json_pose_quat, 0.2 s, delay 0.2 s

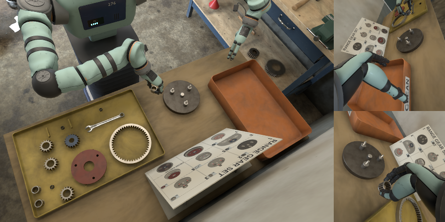R 442 70 113, -1 -1 -100, 86 51 -1, 19, tips 13 23 104, 20 54 105, 5 55 105. L 437 462 177, 0 0 -100, -64 77 0, 81, tips 13 10 103, 18 -89 104, 3 -90 105. Base. Camera 833 -183 890, -32 29 -90, 47 88 12
{"right": {"position": [0.442, 0.070, 0.113], "rotation": [0.002, -0.497, -0.867, 0.007], "gripper": 0.019, "thumb": [0.013, 0.023, 0.104], "index": [0.020, 0.054, 0.105], "middle": [0.005, 0.055, 0.105]}, "left": {"position": [0.437, 0.462, 0.177], "rotation": [0.001, -0.341, 0.940, -0.002], "gripper": 0.081, "thumb": [0.013, 0.010, 0.103], "index": [0.018, -0.089, 0.104], "middle": [0.003, -0.090, 0.105]}, "base": [0.000, 0.000, 0.000]}

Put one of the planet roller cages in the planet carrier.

{"right": {"position": [0.458, 0.181, 0.108], "rotation": [0.003, -0.567, -0.823, 0.005], "gripper": 0.004, "thumb": [0.013, 0.039, 0.099], "index": [0.019, 0.047, 0.103], "middle": [0.005, 0.047, 0.102]}}
